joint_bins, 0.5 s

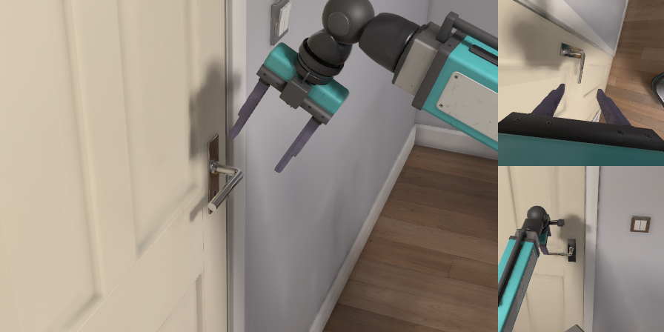R joints 53 108 19 4 -79 -97, 454 -499 1139, 34 -34 -87, -62 62 -49, 80. Torso joints 688. Camera 923 559 1781, -34 -79 -51, -92 39 1

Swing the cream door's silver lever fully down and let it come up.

done
